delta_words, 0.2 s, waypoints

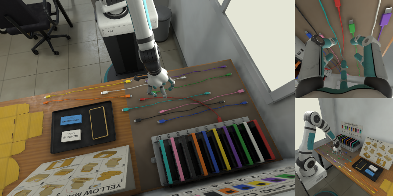R 60 704 343, 25 96 -16, 80 -11 60, 67, tips 0 -42 147, 39 -13 147, 24 33 146, -25 33 147, -39 -13 147. Base. Camera 1599, -2 92 39, 100 2 0

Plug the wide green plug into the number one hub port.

R left 14 away 3 ccw 9 tipleft 2 open 1t500500500i500500500m500500500r500500500l500500500
